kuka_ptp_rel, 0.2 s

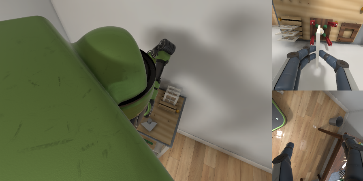R joints 21 -21 111 0 -105 0, 340 -316 111, 40 -15 -90, 85 -31 43, 126, tips 0 -75 146, 12 74 147, -12 74 147. L joints 43 23 101 -45 -108 -109, 409 631 354, 8 12 -99, -66 75 4, 3, tips 0 10 145, 12 -11 146, -12 -9 147. Torso joints 842. Base. Head 68 55. Camera 60 69 998, 22 54 -82, 93 -38 0

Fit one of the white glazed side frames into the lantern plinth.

L: PTP_REL {A1 -0.30, A2 -1.41, A3 2.10, A4 2.39, A5 0.65, A6 0.48}
L: GRIP(0.0)
